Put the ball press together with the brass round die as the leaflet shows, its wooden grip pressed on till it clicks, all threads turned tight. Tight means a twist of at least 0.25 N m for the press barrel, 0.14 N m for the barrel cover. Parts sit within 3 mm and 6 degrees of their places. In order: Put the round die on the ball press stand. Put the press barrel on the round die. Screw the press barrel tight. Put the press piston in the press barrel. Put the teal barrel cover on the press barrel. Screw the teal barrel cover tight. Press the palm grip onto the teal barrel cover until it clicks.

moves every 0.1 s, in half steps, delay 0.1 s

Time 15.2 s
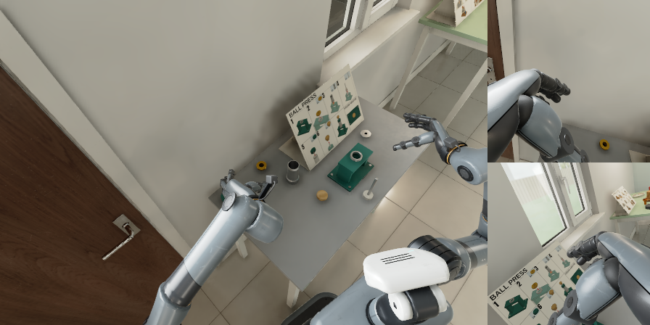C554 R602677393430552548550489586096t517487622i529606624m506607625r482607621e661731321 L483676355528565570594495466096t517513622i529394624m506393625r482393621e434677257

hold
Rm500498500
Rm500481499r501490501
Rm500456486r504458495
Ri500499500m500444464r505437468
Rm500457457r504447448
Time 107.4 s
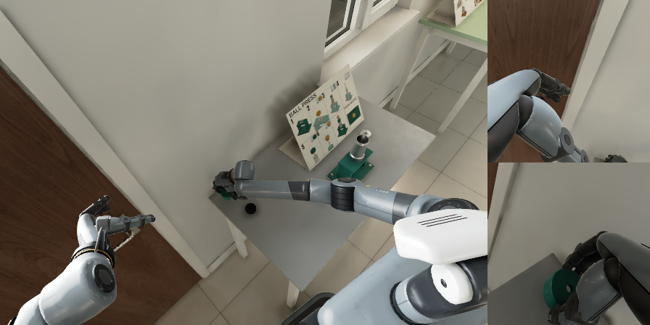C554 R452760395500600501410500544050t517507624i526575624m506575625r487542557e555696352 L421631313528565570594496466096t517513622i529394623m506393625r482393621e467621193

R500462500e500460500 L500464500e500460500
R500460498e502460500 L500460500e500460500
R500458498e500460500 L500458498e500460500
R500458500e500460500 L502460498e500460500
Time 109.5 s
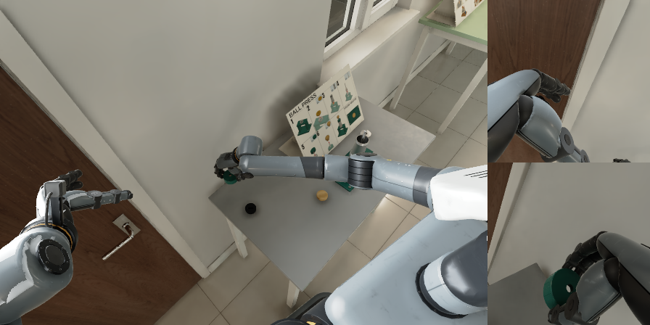C554 R461732398500600501405500532050t517507624i526575624m506575625r486542556e567672357 L420606313528565570594495466096t517513622i529394623m506393625r482393621e467594192

R599470523498464500500
R598470522498462500500
R596470522498462500500
R598472522498464500500
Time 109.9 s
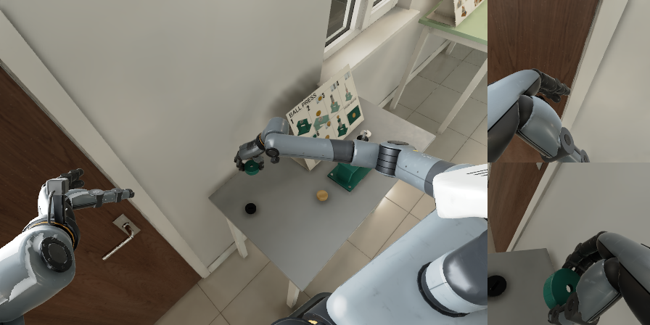C554 R482726403500600501400500506050t517507624i526575624m506575625r486542556e587671365 L421606313528565570594495466096t517513622i529394623m506393625r482393621e467594192

R599470525498464500500
R599470525498462500500
R599470525498462500500
R598472522498464498500
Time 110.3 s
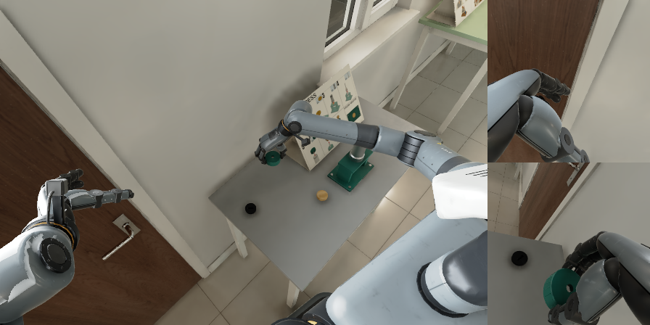C554 R503720408499600501402500479050t517507624i526575624m506574625r486542556e602666368 L421606313528565570594495466096t517513622i529394623m506393625r482393621e467594192

R597470524498464498500
R597468524498462500500
R599470525498462500500e535466509
R599472525498464500500
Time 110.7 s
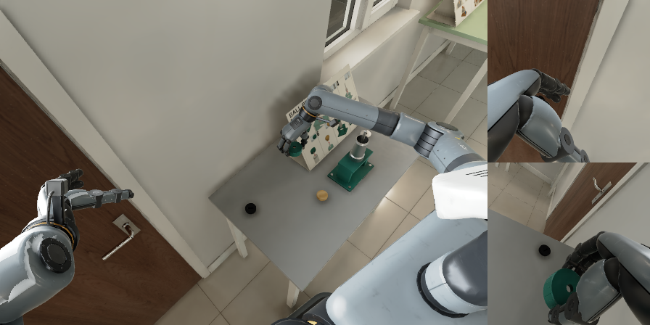C554 R524714413499600501411500454050t517507624i526575624m506575625r486542556e612661370 L421606313528565570594495466096t517513622i529394623m506393625r482393621e467594192

R597470524498464500500
R597470524498464498500
R597470524498464498500
R599470525498464500500
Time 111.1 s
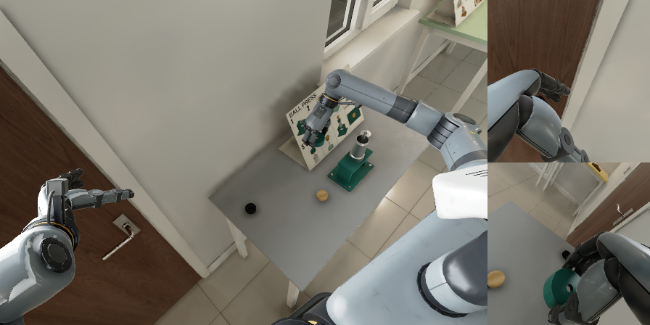C554 R545708418499600501427500432050t517507624i526575624m506575625r486542556e618655371 L421606313528565570594495466096t517513622i529394623m506393625r482393621e467594192

R599470523498464500500
R598470522500464498500
R591472523500464498500
R578476520498470500500e507464507
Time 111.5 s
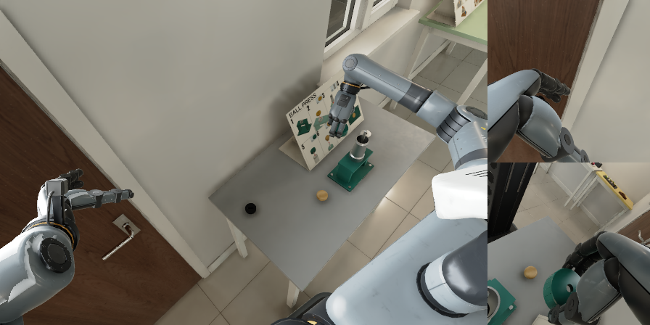C554 R566702423499600501447500415050t517507624i526575624m506575625r486542556e622649371 L421606313528565570594495466096t517513622i529394623m506393625r482393621e467594192

R558482514498478500500e507464507
R533488509500488498500e503478505
hold
hold
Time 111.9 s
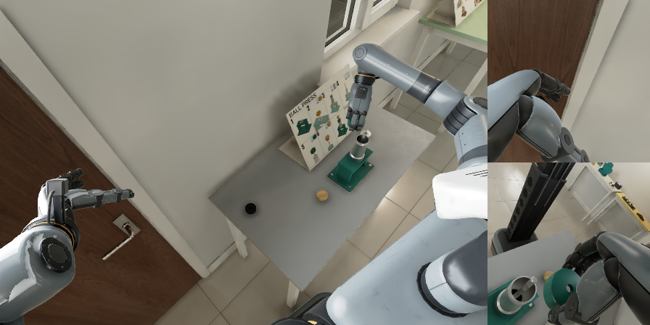C554 R579698426499600500462500407050t517507624i526575624m506575625r486542556e624643372 L421606313528565570594496466096t517513622i529394623m506393625r482393621e467594192

R500500498
hold
R505500497t502521498i499491499m500488496r500501500
R523502488
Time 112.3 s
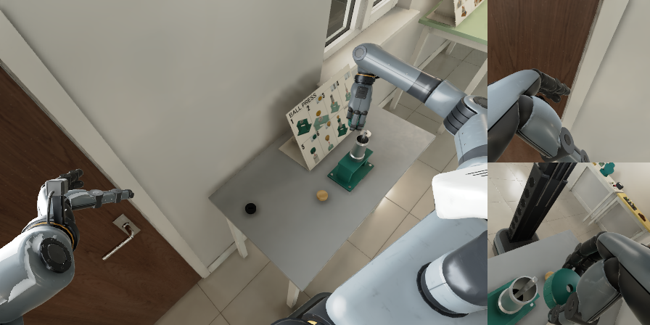C554 R579698426500600500463500407050t517507624i526575624m506575625r486542556e624643372 L421606313528565570594495466096t517513622i529394623m506393625r482393621e467593192

R541508478502500500500
R546516477
R535522481
R518524491
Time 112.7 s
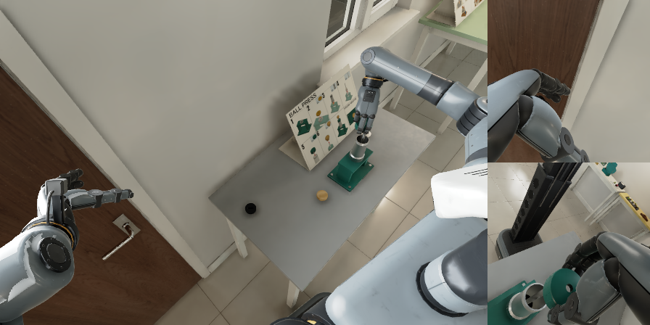C554 R586700422500600501463501407050t518507624i526575625m506574624r486543556e631642369 L421606313528565570594495466096t517513622i529394623m506393625r482393621e467593192

R504522499
R498514500
hold
hold
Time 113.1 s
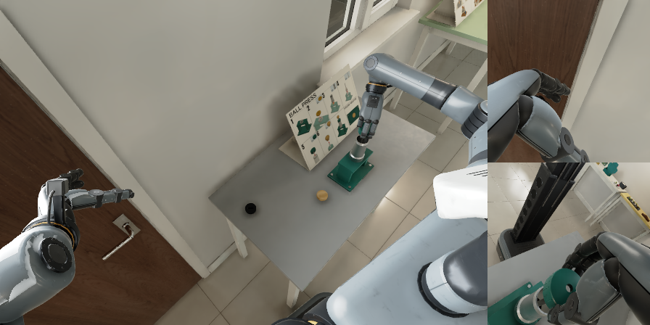C554 R588704421500600501463501407050t518507624i526575625m506574624r486543556e632644368 L421606313528566570594495466096t517513622i529394623m506393625r482393621e467593192

hold
hold
hold
R500500502
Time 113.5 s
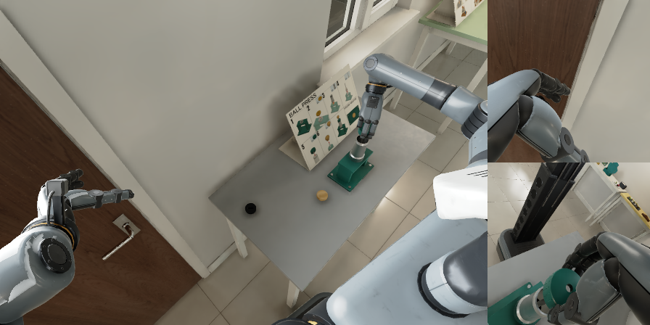C554 R588704421500600501463501407050t518507624i526575625m506574624r486543556e632644368 L421605313528565570594496466096t517513622i529394623m506393625r482393621e467593192

hold
hold
R500498500
hold
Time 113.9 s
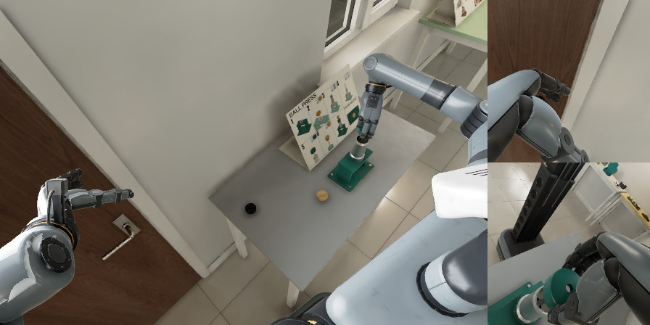C554 R588704421500600501463501407050t518507624i526575625m506574624r486543556e632644368 L421606313528566570594495466096t517513622i529394623m506393625r482393621e467593192

hold
R500500500504500501500
R496502497508500500500
R496504497508500500500
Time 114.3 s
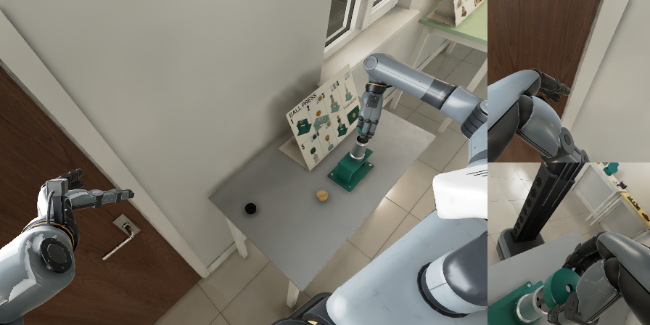C554 R588704421499600502463502407050t518507624i526575625m506574624r486543556e633643367 L421606313528565570594495466096t517513622i529394623m506393625r482393621e467593192

R498504498
R502506498
R502508500
R500508500
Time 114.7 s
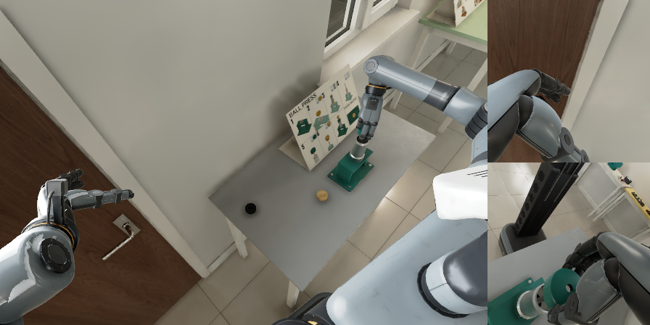C554 R588705421499600506463505407050t518507624i526575625m506574624r486543556e634643367 L421606313528565570594495466096t517513622i529394623m506393625r482393621e467593192

R498508500
R500508500
R500508500
R500508500
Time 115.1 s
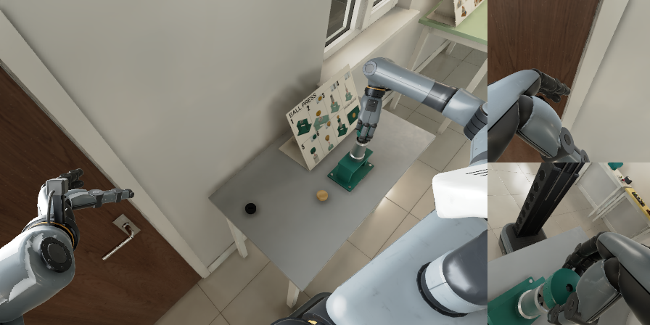C554 R588707421500600506463505407050t518507624i526575625m506574624r486543556e634644367 L421606313528565570594495466096t517513622i529394623m506393625r482393621e467593192

R502508500495500503500
R502508502493500505500
R501508504495500505500t500521498
R504510503495500505500
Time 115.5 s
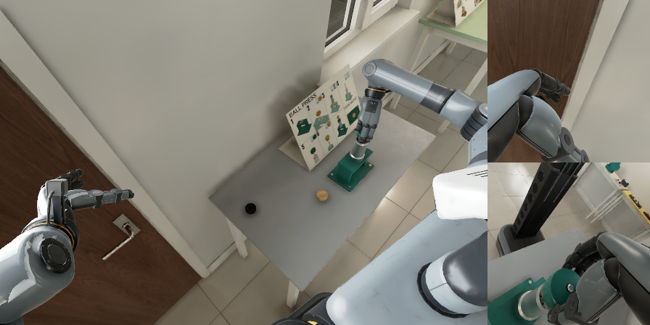C554 R588709421498600503463502407050t518507624i526575625m506574624r486543556e632646367 L421606313528565570594495466096t517513622i529394623m506393625r482393621e467593192

R504510503495500505500
R502508502495500505500
R502508502493500505500
R502508502493500505500
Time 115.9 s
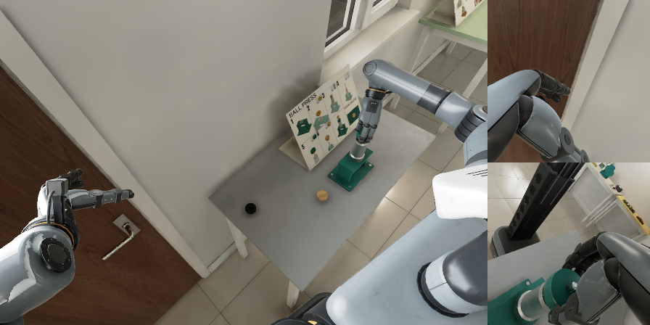C554 R588711422494600499462497407050t517507624i526574625m506574624r486543556e630647368 L421606313528565570594495466096t517513622i529394623m506393625r482393621e467593192

R504508503495500505500
R502508502
R502508500498500502500
R500506500
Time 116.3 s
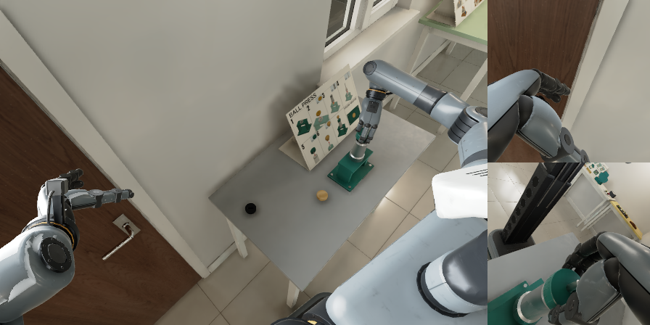C554 R588713422490599495463492408050t517507624i526574625m506574624r486543556e627649369 L421606313528566570594495466096t517513622i529394623m506393625r482393621e467593192

R500506500
R496506497502500498500
R495506493503500496500
R495504493505500497500
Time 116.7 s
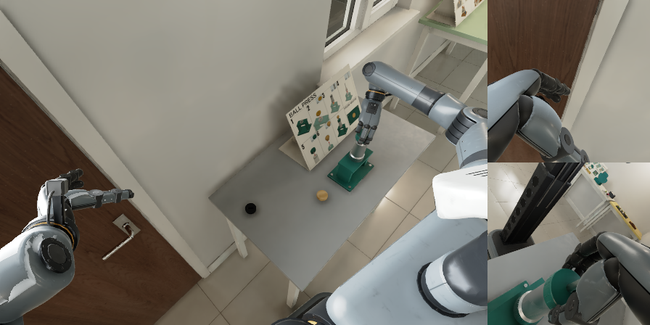C554 R588715422490599495463492408050t517507624i526574625m506574624r486543556e627650369 L421606313528565570594495466096t517513622i529394623m506393625r482393621e467593192

R497502495507500495500
R498502498507500493500
R498502498507500493500
R498504498507500493500
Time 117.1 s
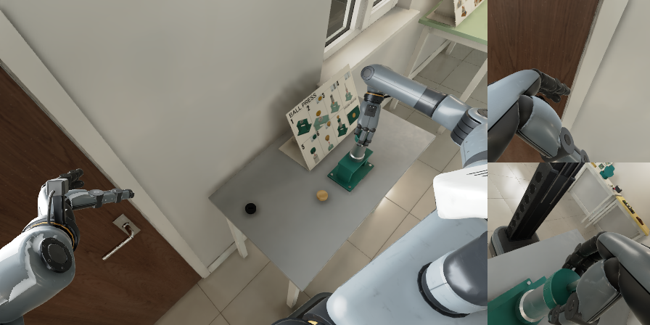C554 R588716421494600499463497407050t517507624i526574625m506574624r486543556e629649368 L421605313528565570594496466096t517513622i529394623m506393625r482393621e467593192

R498504498509500494500
R498504500507500495500
R500504500505500497500t502521499
R500506500
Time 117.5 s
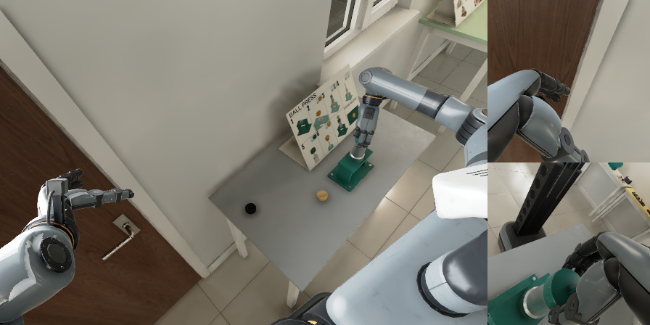C554 R588717421499600505463504407050t517507624i526574625m506574624r486543556e631649367 L421606313528565570594495466096t517513622i529394623m506393625r482393621e467593192

hold
hold
hold
R500504502500516500500e509492498
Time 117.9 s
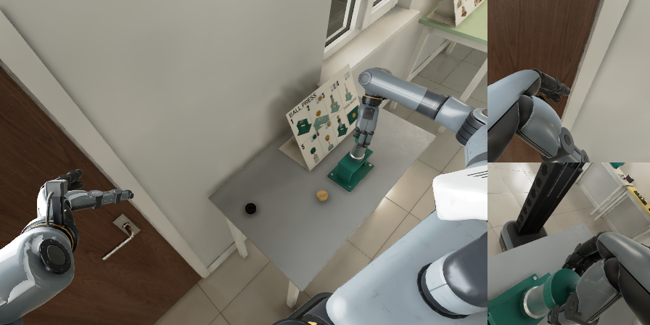C554 R588717421499600506463505407050t517506624i526574625m506573623r486543556e631649367 L421606313528565570594495466096t517513622i529394623m506393625r482393621e467593192

R497506504500538500500
R497506504502568498500
R497506505502596498500
R496506507500608500500
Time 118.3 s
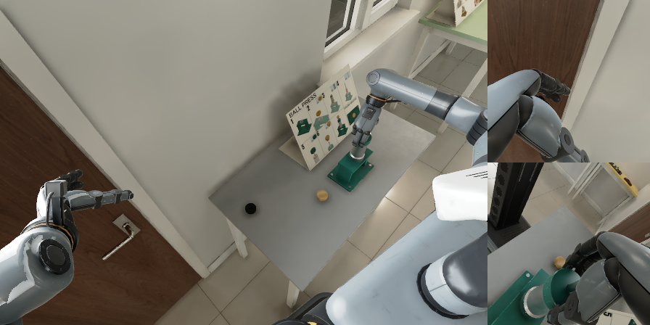C554 R587717421502600506432506427050t518506624i526574625m506573623r486543556e636647364 L421606313528565570594495466096t517513622i529394623m506393625r482393621e467594192

R498506510500610500500t501522498i500493499m500490498e564456456
R500506510502608498500e558442459
R502506511502606498500e546430465
R502506509502590500500
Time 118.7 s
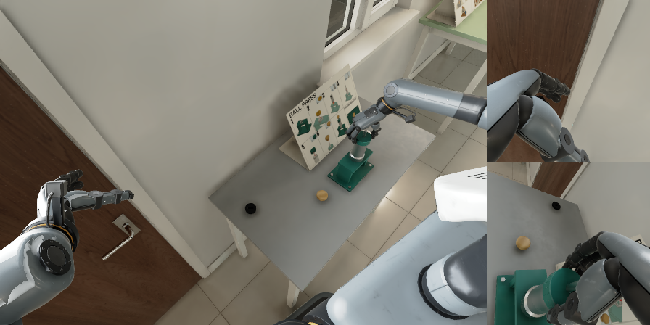C554 R586717423506600502400506499050t518507624i526574625m506573624r486543556e649639356 L421605313528565570594496466096t517513622i529394623m506393625r482393621e467594192

R504508509500574500500
R504508509500564498500
R507506507500562498500t499521498
R507506506500560500500
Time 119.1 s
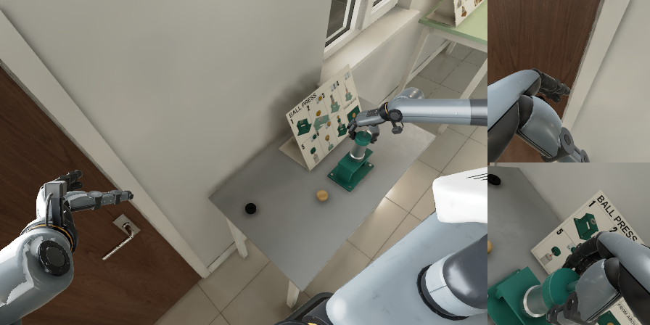C554 R586717424506600500414505551050t519506624i526574625m506573624r486543556e653627352 L421605313528565570594496466096t517513622i529394623m506393625r482393621e467594192

R505508505498558500500e511512488
R505508505498560498500e515536485
R507508506500574498500
R509506506500592498500
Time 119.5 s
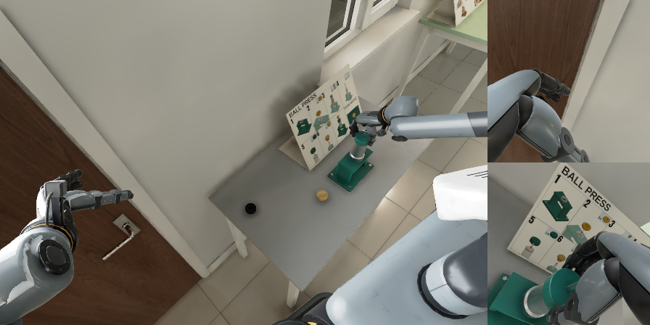C554 R586717424505600497445505583050t518506624i526574625m506573623r486543556e655627349 L421606313528565570594496466096t517513622i529394623m506393625r482393621e467593192

R511506506498604498500
R511506504498608498500e478586508
R511506504500610498500e463582519
R512506502498610498500
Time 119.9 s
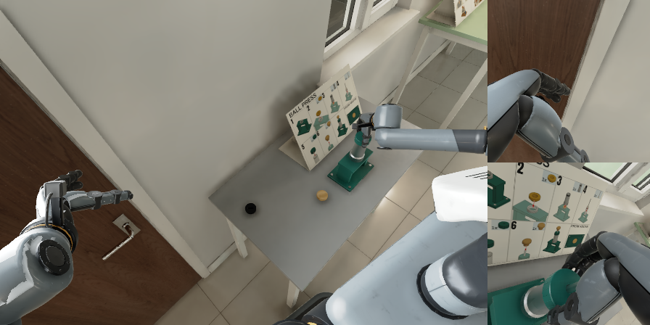C554 R588717425500600495518505598050t518506624i526573625m506573623r486543556e654643348 L421606313528565570594495466096t517513622i529394623m506393625r482393621e467594192

R512504500498610498500
R511504498498610498500t499523498i500494499m500492498
R509504498498610498500e423566529
R507504495496608499500e423550529
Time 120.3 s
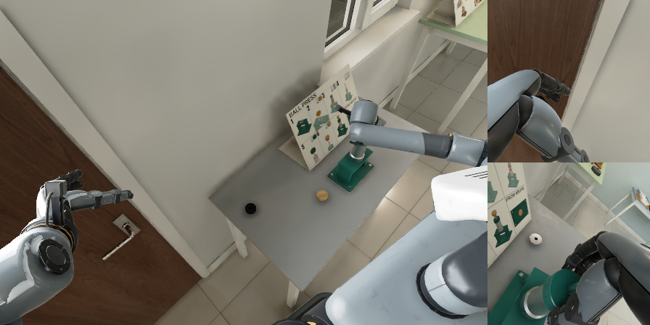C554 R589717424496600496584505554050t516505624i526573625m506572623r486543556e642660353 L421606313528565570594495466096t517513622i529394623m506393625r482393621e467594192

R505504495496576499500e446524524
R505504497498534498500t502523498i500495499
hold
Rt504522498
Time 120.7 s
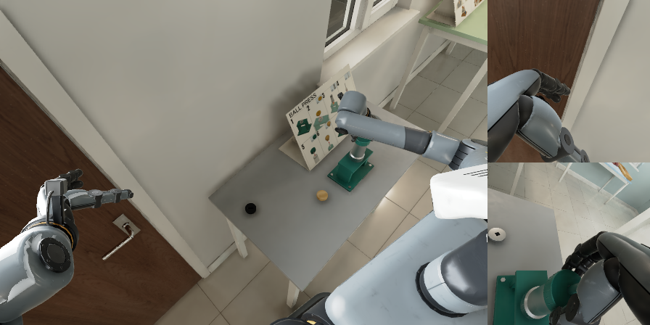C554 R590717424495600498599505513050t515505623i526573624m506573623r486543556e631666357 L421606313528565570594495466096t517513622i529394623m506393625r482393621e467594192

Rt503520499i500495499m500492498
R504504501t501509500i500497499m500496499
R504506501498498502500t499500500i500499500m500501500
R504506501498496502500t499499500i500501500
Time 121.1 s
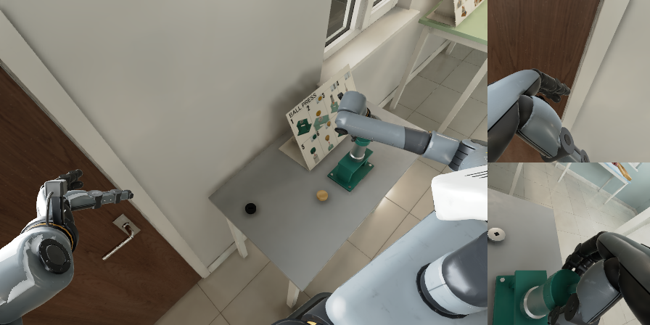C554 R590718424496600497599505513051t516505623i526573624m506573623r486543556e631666357 L421606313528565570594495466096t517513622i529394623m506393625r482393621e467594192

R504504501500494500500t499499500i500502500m500502500
R498502500502466498500t499499500i500503500m500503500
R492500498503426496500t499498500i500504500m500504500
R491498496505404497500t500495500i501513501m500513501r500498504e570444480
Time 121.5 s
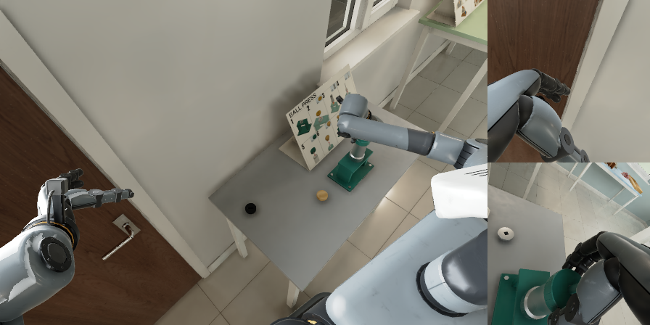C554 R589718424497600497595504532057t515502623i526575624m506576623r486543556e634665357 L421606314528566570594495466096t517513622i529394623m506393625r482393621e467594192

R491498494506398499500t501497500i501513500m500513501r500497506e575430475
R493500494504396501500t501501500i501510500r500498507e572422470
R495502497502394502500t501504500r500499506e566412469
R496500499502396502500t501505500r500500505
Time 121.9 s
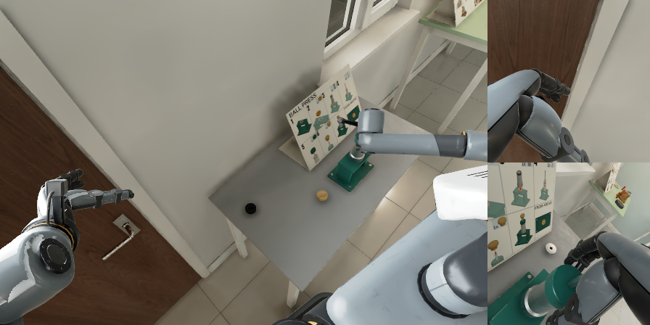C554 R588718423500600499546501589072t516500623i527589625m506589624r487540563e648652352 L421605313528565570594496466096t517513622i529394623m506393625r482393621e467594192

R498500498500396502500
R500498498499396504500
R500498498499396504500
R500498498499416504500
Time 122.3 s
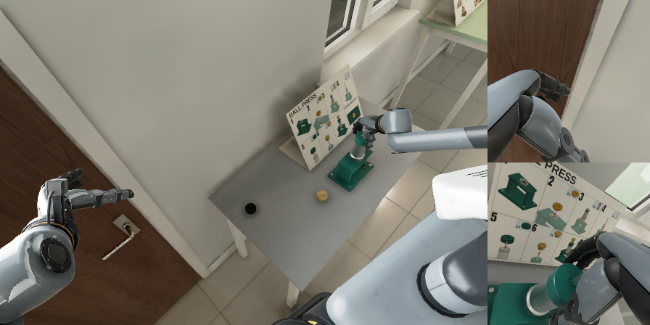C554 R587718423501600499470501595069t517504623i527589625m506589624r487540567e657632347 L421605313528565570594495466096t517513622i529394623m506393625r482393621e467594192

R504496503499442504500
R503498505500458502500
R501498504502464500500
R502498502500464500500
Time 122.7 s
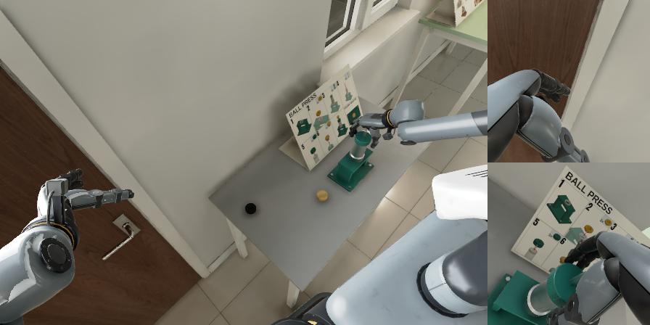C554 R588718423500600499433501574069t517504623i527589625m506589624r487540567e654621349 L421606313528565570594496466096t517513622i529394623m506393625r482393621e467594192

R504498501500462500500
R500500500500462500500
R498502498500460500500
R498500498498458500500
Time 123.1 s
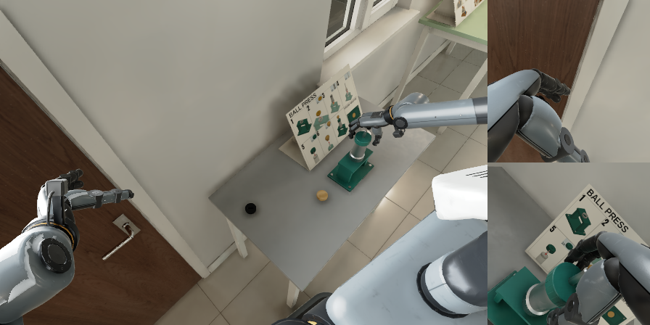C554 R588718423501600500415500553069t517504623i527589625m506589624r487540567e652619352 L421606313528565570594496466096t517513622i529394623m506393625r482393621e467594192

R498498500498460500500e502538502
R498498500500456502500
R502500498500434500500
R502498500500410500500
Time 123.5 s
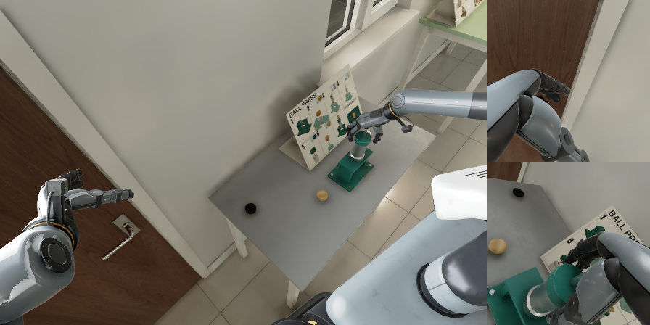C554 R588718423500600500402500522069t517504623i527589625m506589624r487540567e652627353 L421606313528565570594495466096t517513622i529394623m506393625r482393621e467594192

R500500502498398500500
R499502504498394500500
R500502502500394500500
R500500500500402498500
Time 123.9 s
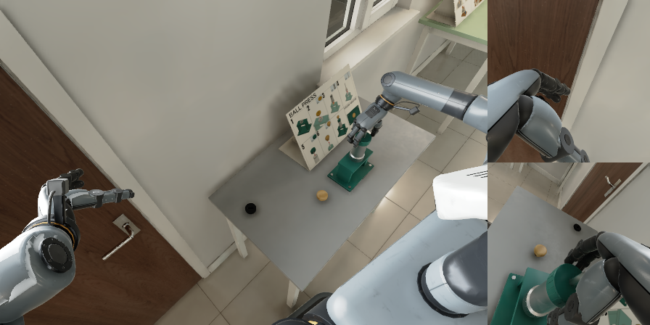C554 R588718423499600500414500449069t517504623i527589625m506589624r487540567e643643360 L421605313528566570594496466096t517513622i529394623m506393625r482393621e467594192

R500498500498440498500
R500498500498478498500
hold
hold
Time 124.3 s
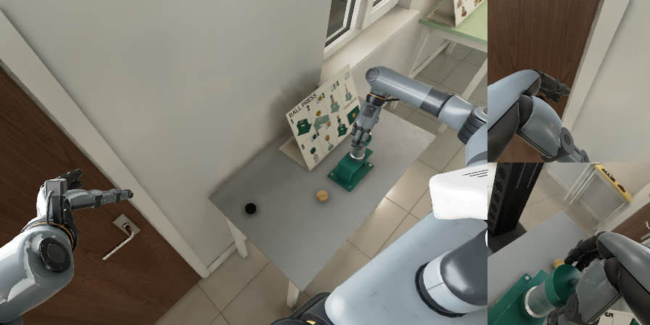C554 R588718423499600500439499421069t517504623i527589625m506589624r487540567e632648367 L420606313528565570594495466096t517513622i529394623m506393625r482393621e467594192

hold
hold
hold
R500500502
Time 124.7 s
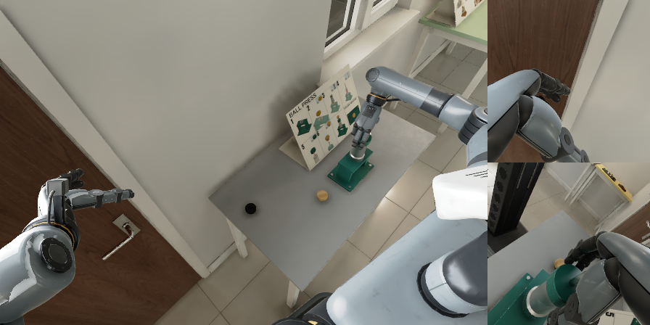C554 R588718423500600500439500421069t517504623i527589625m506589624r487540567e632648367 L421606313528566570594496466096t517513622i529394623m506393625r482393621e467594192

hold
hold
hold
hold
R500500500500502500500t500507500i499494500m500494500
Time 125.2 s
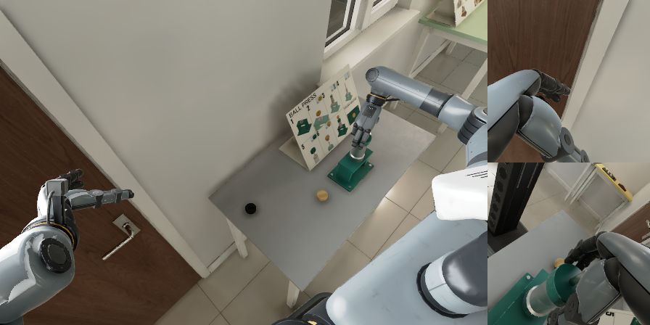C554 R588718423500600500439500421069t517504623i527589625m506589624r487540567e632648367 L421606313528565570594496466096t517513622i529394623m506393625r482393621e467594192

Rt500512500i499489500m500489500
R500500498500504498500t500513500i499488500m500488500
R500500498500510498500t500511500i499488500m500488500
R502500500502524500500t500502500i500499500m500499500e520486492
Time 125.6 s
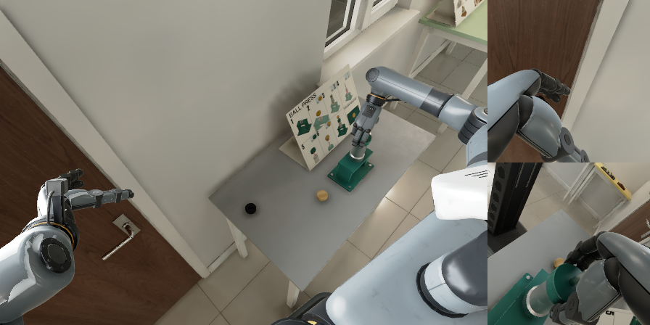C554 R588718423500600500437500422052t517512623i527581625m506581625r487540567e632648367 L421606313528565570594495466096t517513622i529394623m506393625r482393621e467594192

R502502500502540500500t501510499i500497499m500497498r500500498
R504502501500570500500t502519498i500494499m500494498r500500497
R504502499500596500500t502520497i499491499m500491498
R502502498500608500500t502521497i499489499m500489498r500500497
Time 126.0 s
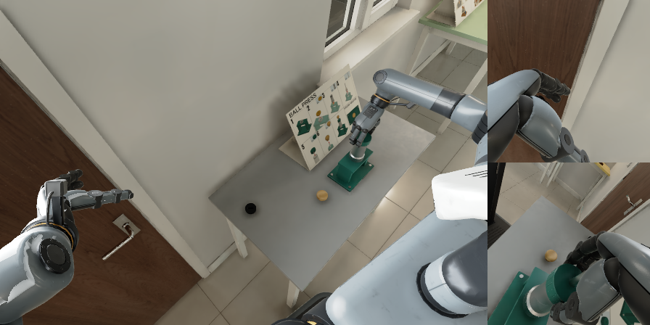C554 R588718423501600500416501446051t517513623i527581624m506581624r487541565e640644362 L421606313528565570594495466096t517513622i529394623m506393625r482393621e467594192

R503502496500608500500t502519497i499488499m500488498r500500497e558420455
R503500496502590500500
R502502498500572500500r500500497
R502502498500562500500
